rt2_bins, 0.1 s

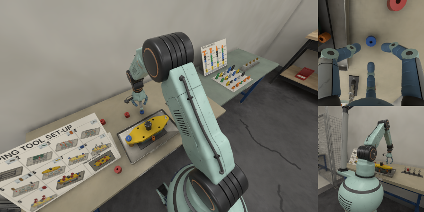R 528 -22 85, 0 0 -100, 94 -33 0, 50, tips 0 -33 146, 28 16 147, -29 16 147. Base. Camera 35 167 694, 53 -37 -77, -57 -82 0

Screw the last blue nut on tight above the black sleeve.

0 128 128 122 128 128 132 166 128 128 128 128 128 128 128 128 128 128 128 128
